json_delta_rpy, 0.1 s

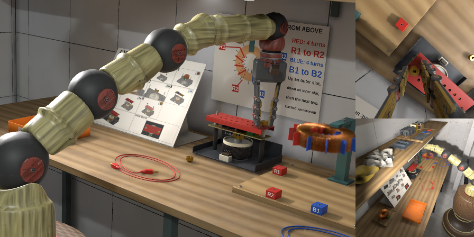R 831 -121 148, -1 0 -100, -68 73 1, 29. Base. Camera -682 -997 585, 76 60 -25, 63 -77 6

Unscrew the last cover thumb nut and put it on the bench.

{"arm": {"position": {"x": -0.5, "y": -0.1, "z": -0.3}, "rotation": {"roll": -0.3, "pitch": 0.1, "yaw": -12.0}}}
